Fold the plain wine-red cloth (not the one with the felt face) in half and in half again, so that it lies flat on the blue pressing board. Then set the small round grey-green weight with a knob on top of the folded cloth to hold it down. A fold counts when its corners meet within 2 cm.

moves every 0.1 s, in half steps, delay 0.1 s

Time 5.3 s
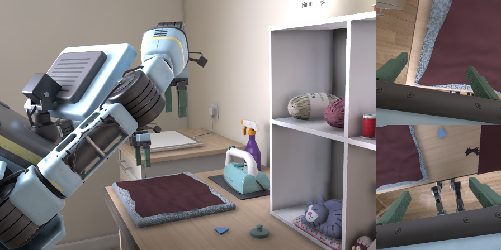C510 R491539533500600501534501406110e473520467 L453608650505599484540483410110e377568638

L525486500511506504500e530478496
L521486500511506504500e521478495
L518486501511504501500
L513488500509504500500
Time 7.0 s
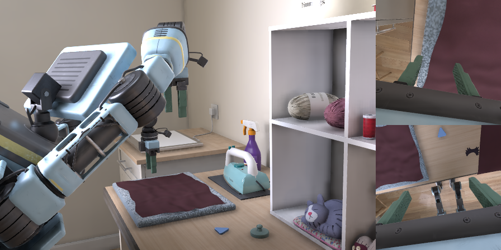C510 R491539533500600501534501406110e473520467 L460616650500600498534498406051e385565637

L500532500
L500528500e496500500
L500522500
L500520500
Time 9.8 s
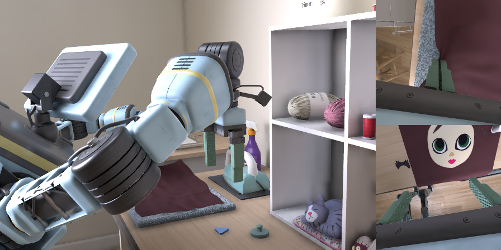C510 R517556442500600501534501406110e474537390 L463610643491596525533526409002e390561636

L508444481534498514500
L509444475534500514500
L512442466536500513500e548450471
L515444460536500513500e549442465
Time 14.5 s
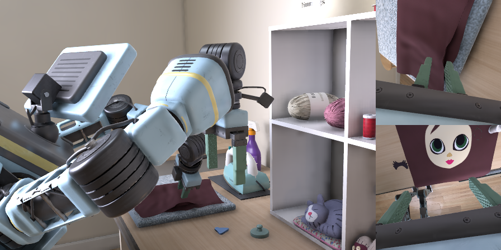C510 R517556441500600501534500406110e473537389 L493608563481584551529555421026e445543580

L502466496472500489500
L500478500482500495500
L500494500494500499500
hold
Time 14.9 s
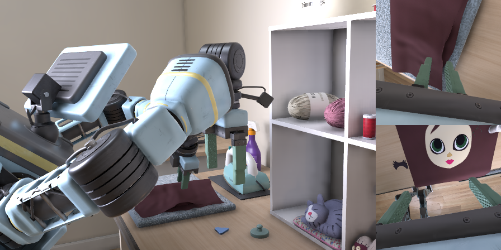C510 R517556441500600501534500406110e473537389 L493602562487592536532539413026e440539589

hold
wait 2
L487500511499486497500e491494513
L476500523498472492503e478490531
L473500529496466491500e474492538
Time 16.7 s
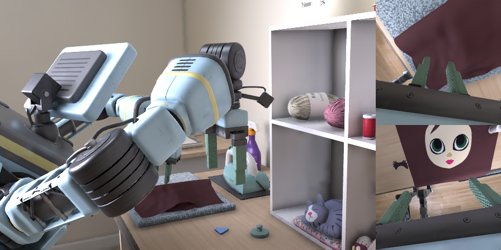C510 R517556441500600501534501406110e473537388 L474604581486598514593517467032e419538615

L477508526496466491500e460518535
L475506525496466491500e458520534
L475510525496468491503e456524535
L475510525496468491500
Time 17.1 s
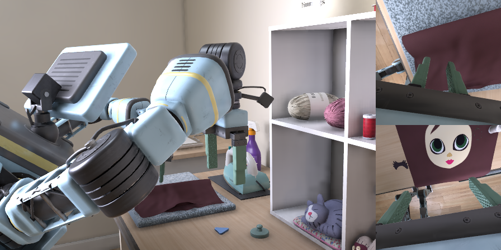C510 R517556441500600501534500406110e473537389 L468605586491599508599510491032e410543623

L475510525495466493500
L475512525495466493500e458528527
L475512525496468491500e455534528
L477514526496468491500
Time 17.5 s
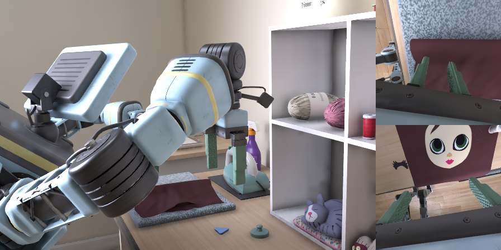C510 R517556441500600501534501406110e473537389 L463608592495600502599504516035e401548629

L477518526498470492500
L476536523498480495500
L480552521
L488552514
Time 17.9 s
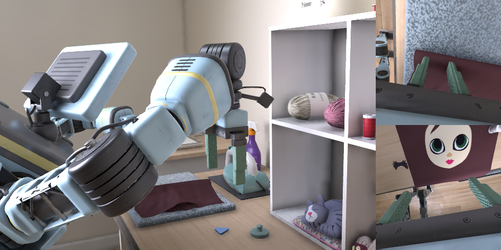C510 R517556441500600501534500406110e473537388 L458614597500600500594500534035e391553634

L497544505
L500536500
L500528500
L498530499
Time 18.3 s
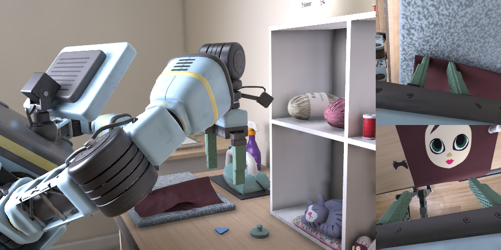C510 R517556441500600501534501406110e473537388 L457621599501600501594499534034e389557635

L502510501
L500474500e496486498
L504440500500500500490e495472497
L521434507500500500490
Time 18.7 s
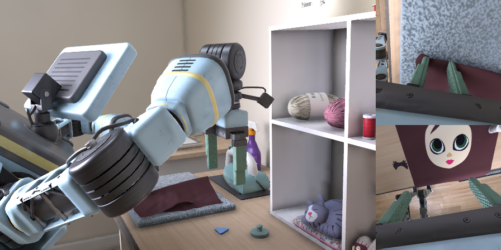C510 R517556441500600500534500406110e473537388 L457619599500600500594500534035e389557635

L542454514500500500472
L569476524
L584490530500500500465
L571518525e554498480
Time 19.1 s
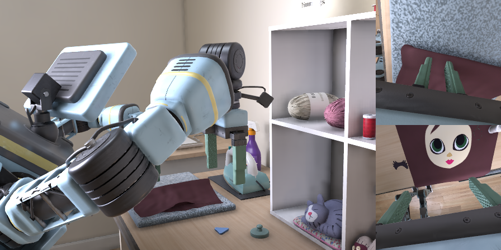C510 R517556441500600501534500406110e473537388 L468610603500600500594500534018e395553633

L543546517
L520552509
L505546503
L500538500
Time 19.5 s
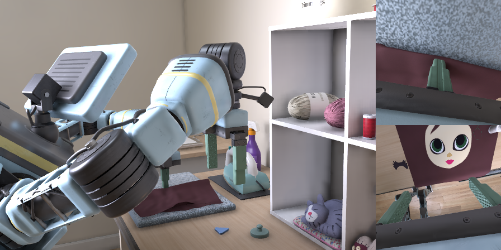C510 R517556441500600501534500406110e473537389 L476619606500600500594500534000e404555630

L500528500
L500516500
L499502502
L499470502
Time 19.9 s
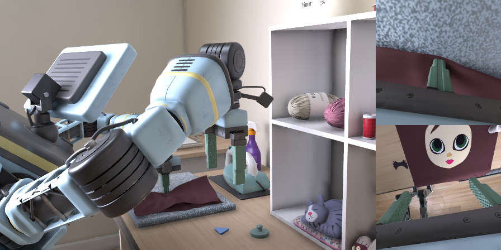C510 R517556441500600501534500406110e474537389 L476623605500600500594500534000e404557630

L504438502500500500512
L516436504
L534460512500500500517e527480483
L564480524e552488471
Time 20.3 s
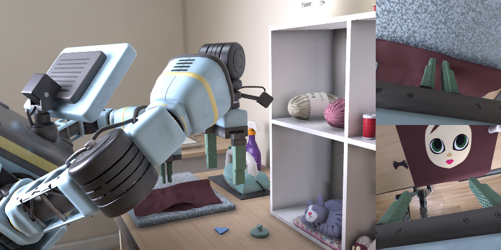C510 R517556441500600501534500406110e474537389 L479612606500600500594500534018e404554629

L587488532500500500512e572498460
L595492534e585502449
L590498531
L567524523
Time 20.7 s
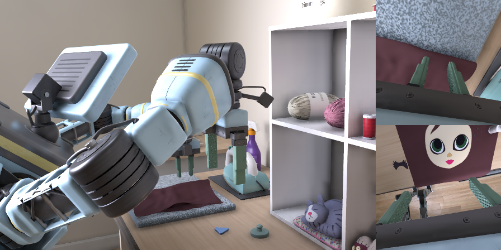C510 R517556441500600501534500406110e474537389 L497610613500600499594500534035e418553621

L544550515
L522554510
L507546504
L500536500
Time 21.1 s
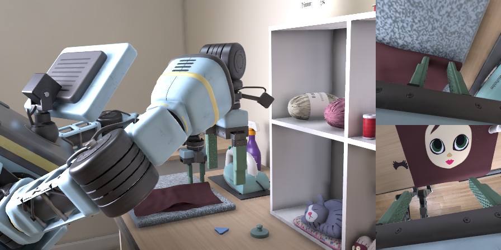C510 R517556441500600501534500406110e473537389 L505619616500600500594500534035e428559614

L498530499
L499522502
L501500503
L499470502
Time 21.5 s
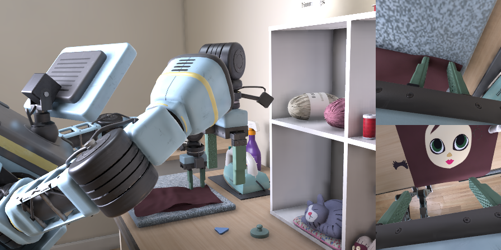C510 R517556441500600501534500406110e473537388 L505623616500600500594500534035e428561614

L500438500502502501504
L501440494e503464490
L503462486499500502505e507476488
L510480465498498504500
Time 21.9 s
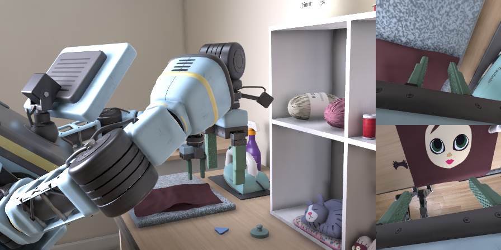C510 R517556441500600501534500406110e473537389 L505613615500600500594500533044e428557613

L519488440498500504505
L523492421
L525494409499500502503
L526498407e536494456
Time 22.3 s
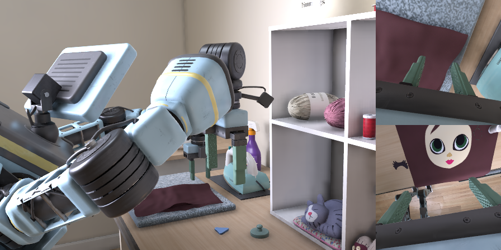C510 R517556441500600501534500406110e474537389 L509610601498600499594502533052e433555608

L525500413499500502500e535492453
L515500447499500502500
hold
hold
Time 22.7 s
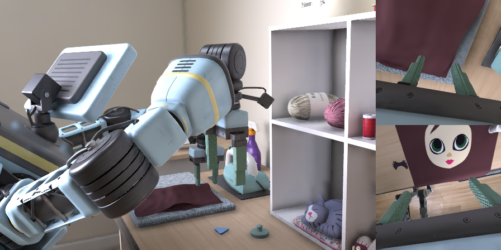C510 R517556441500600501534501406110e474538389 L513610586496600499594504533052e439554599

hold
L481498501501516503504
L460496503502530505508
L452496504503536506500
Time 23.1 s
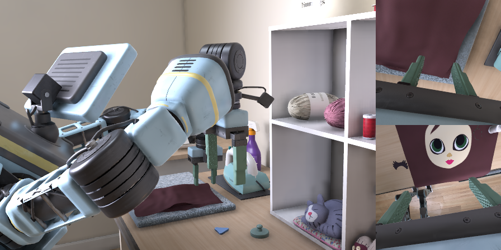C510 R517556441500600501534500406110e474537389 L511610587495600499596505526052e438554600

L455498503503536506513
L458498502503536506500
L460496503502534505517
L460496503501534507500
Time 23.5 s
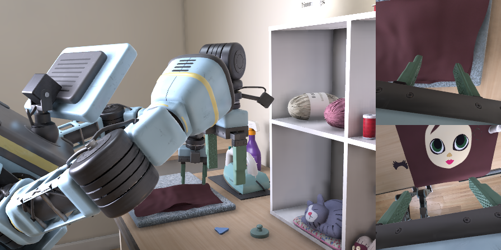C510 R517556441500600501534500406110e474537389 L501609587492600504600508499067e433552608

L464498503502534508504e483488514
L467500502503536506500
L468498501503536506504
L470498502502534505500
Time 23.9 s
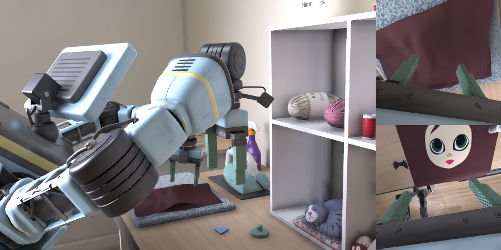C510 R517556441500600501534501406110e473537389 L493609588489599508595513473077e428550612

L472498501502534505504
L474500502502534508500
L477500501502536508504
L480500503503536506500
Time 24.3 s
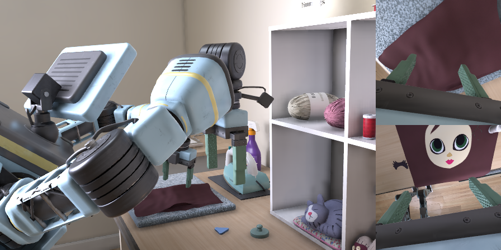C510 R517556441500600501534500406110e473537389 L487609588487598513584518449085e425550615

L481498501503534506505
L484498500503534506500e494494503
L486500501502534505504e494492503
L488500500502534505500
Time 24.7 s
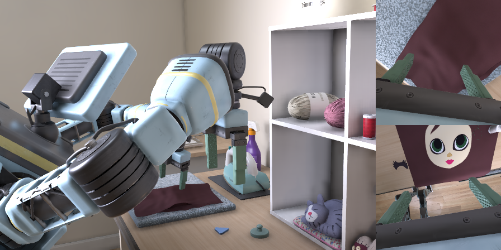C510 R517556441500600501534500406110e473537389 L483608589488597519567522429094e423549616

L491500500503536506504
L493500501503536506500
L495502502502532505500
L496510500502526505500
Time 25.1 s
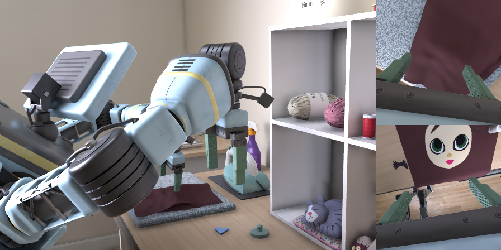C510 R517556441500600501534500406110e473537388 L481608589490597524544526414098e422549617

L498520499503520504500
L500536500501512503500
L500546500500504500503e504516502
L500542500500500500500e504514500
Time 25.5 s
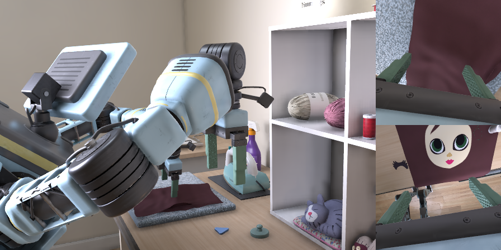C510 R517556441500600501534500406110e473537388 L480614589491596526532528410098e422551617

L500530500e505510498
L500516504
L498506512500498500503
L498506517
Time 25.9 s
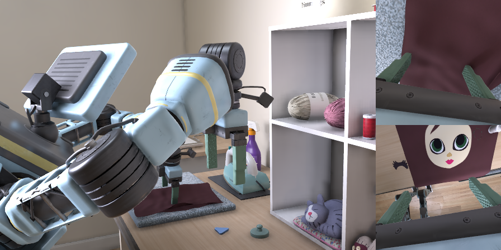C510 R517556441500600501534500406110e473537389 L480619589491596526533527409098e423553617

L498506517
L496506516
L495506518500500500500
L497514514489500496500
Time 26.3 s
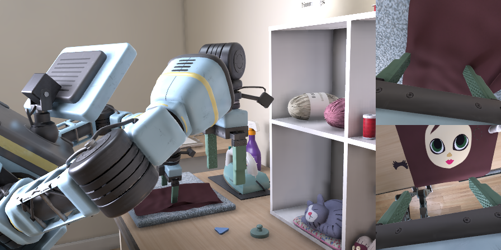C510 R517556441500600501534500406110e474537389 L480619592491597525533526409100e421554619

L497520510475500491500
L496522507474500490500
L497522505477500492497
L498518504483500493496
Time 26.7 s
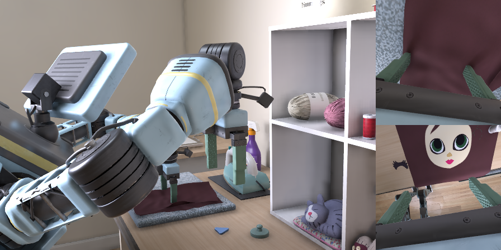C510 R517556441500600501534500406110e473537388 L480622593498600507534508406100e415557625

L498514504489500496500
L498510504496500500504
L498504504
L498484504
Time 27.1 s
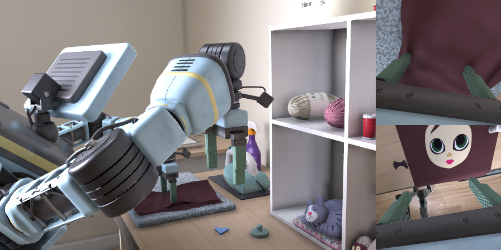C510 R517556441500600501534500406110e473537389 L479623593501600499534499406100e411560627

L499462502502498501497e499478497
L500460500500488500500e499476497
L501476498500478500493
L504488500502472501500
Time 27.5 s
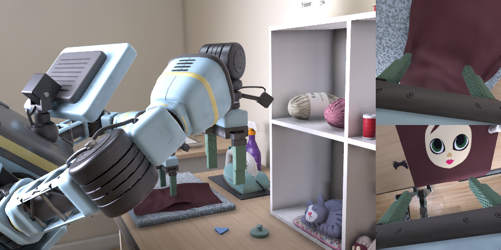C510 R517556441500600501534500406110e474537389 L479616593500600500540500408092e410557627

L507488499500466500496
L508490498500464500500
L510490499500466500496
L513492498500466500500
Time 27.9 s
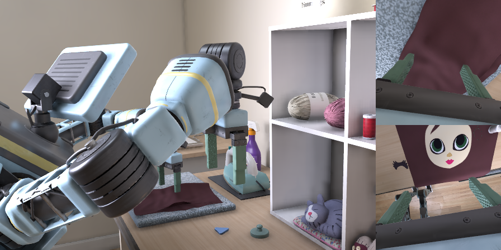C510 R517556441500600501534500406110e474537389 L481614593499600500561501421084e412556626

L515492497500466500496e513486489
L518494496502464501500e517486486
L518494496502464501496
L521494495500466500500
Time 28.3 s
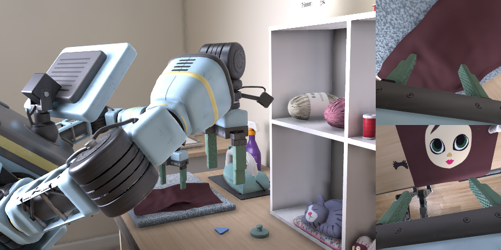C510 R517556441500600501534500406110e473537389 L484613592498600501580502440076e415553624

L524492497500466500496
L525496496500466500500
L528496495500466500496
L531496494500466500500
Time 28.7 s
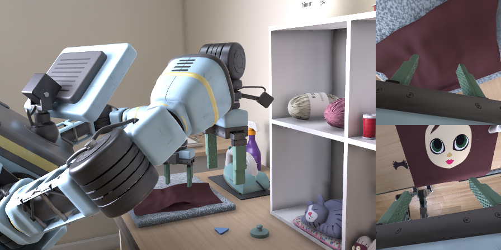C510 R517556441500600501534500406110e474537389 L490611591498600500593502463068e419553621

L532496492500466500496
L533498493500464500500
L536498492502464501495e530494471
L538498493502466501500e532492467
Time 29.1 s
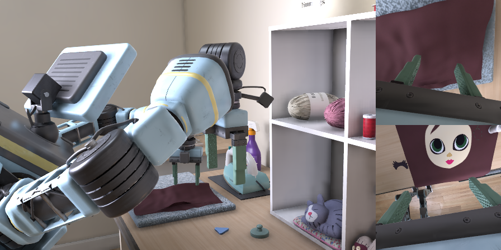C510 R517556441500600501534500406110e474537389 L497611590497600499599503489060e425553616

L541496493501466498496
L543500492500466500500
L543500492500466500496
L546498491500466500500
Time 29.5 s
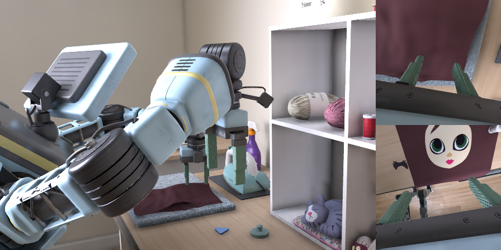C510 R517556441500600501534500406110e473537388 L506610588496600499599504515051e432553608

L546498491501468498500
L529500493503480499500
hold
L499500502500500500500
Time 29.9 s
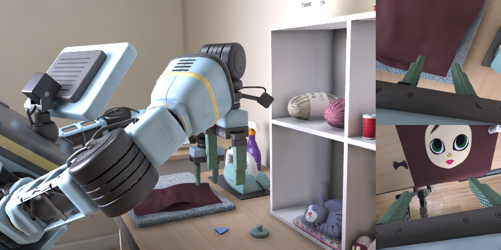C510 R517556441500600501534500406110e473537388 L513610586496600499594504533052e439555599

hold
L502504501
L515524506
L525544509500502500500
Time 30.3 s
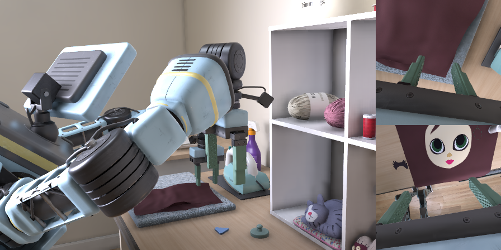C510 R517556441500600501534500406110e473537388 L514611587496600499594504533052e439555599

L522550505500504500500
L514540503
L506530501
L502526501
